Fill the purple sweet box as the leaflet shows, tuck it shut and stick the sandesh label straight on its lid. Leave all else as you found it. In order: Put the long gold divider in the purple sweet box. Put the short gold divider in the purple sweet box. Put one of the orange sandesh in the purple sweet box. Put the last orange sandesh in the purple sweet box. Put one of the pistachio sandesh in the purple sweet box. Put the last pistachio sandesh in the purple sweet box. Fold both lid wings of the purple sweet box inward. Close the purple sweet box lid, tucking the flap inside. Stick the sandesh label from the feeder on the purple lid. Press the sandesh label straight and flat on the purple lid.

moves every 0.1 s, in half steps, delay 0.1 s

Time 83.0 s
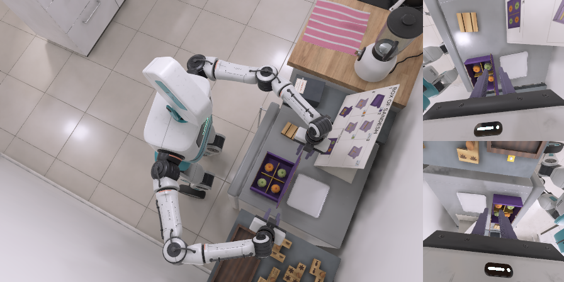C573 R539840269526585546413500549030e446783233 L572831329494599487588499452030e534782397

R541498521500494500500 L525498529500492500500 B492500479
R543500524500492500500 L529502531500492500500 B491500479
R543500524500492500500 L529500533500492500500 B492501480
R541500523500494500500e550494519 L525498533500492500500 B493501482
R541500523500494498500e544494518 L523500532500492500500 B493500484
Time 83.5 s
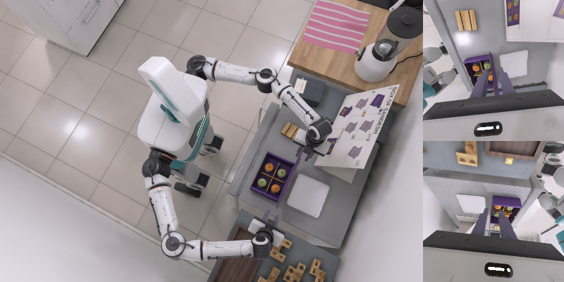C573 R537840268526585546413499550030e445782238 L572831328493599488587500451030e534782396

R535502520498494498500e538494517 L521502530500494500500 B494500486
R528500517498494500500 L514500525500494500500 B496500489
R524498516500494500500 L512500522 B497500492
R520500516 L511500520500496500500
R514500515500498500500 L505500517500496500500
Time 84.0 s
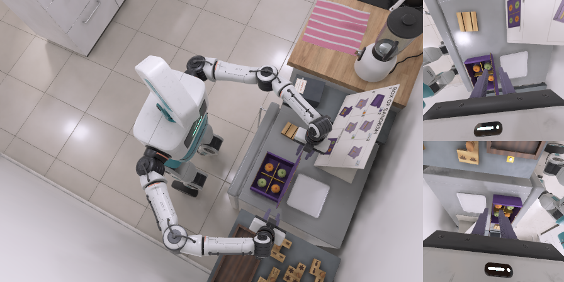C573 R539840269525585546412500548030e447781243 L572831329494599487588499452030e535782398

R510500512500498500500 L504500515
R507500507500498500500 L503502509
hold
hold
R507508507500498500500 L499514504500498500500
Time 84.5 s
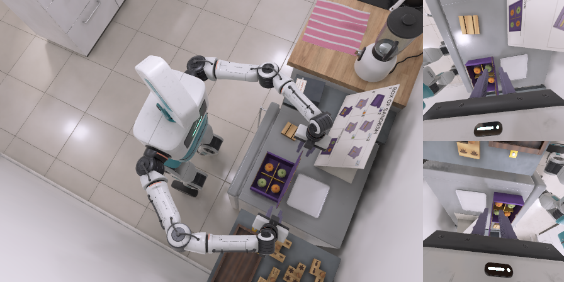C573 R541840271524585547412499547030e449781245 L573831332494599487589499454030e536782401

R513516517500496498500 L499528506
R515526521 L500540502502498500500
R511534520 L498542498
R511538520 L497538495
R511536520 L499530496
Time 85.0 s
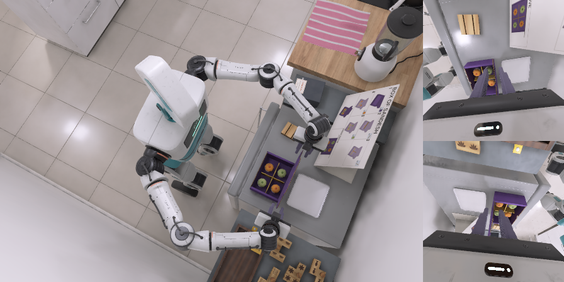C573 R544845275524585548411500545030e452784246 L573839333494599488589500455030e537787403

R509530518 L500516498
R506522513
R503512507
L500500500
hold
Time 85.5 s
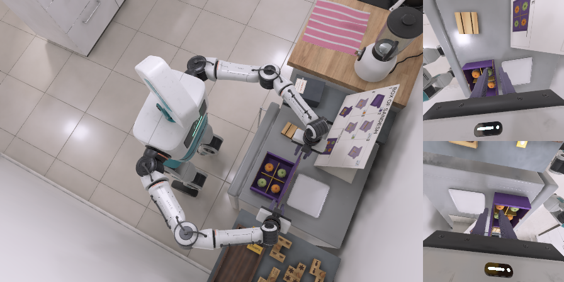C573 R545852279524585548411500545030e454787246 L572842332494599488589500455030e538789403

R500500500500500500470 L500500500500500500470
hold
hold
hold
hold
hold
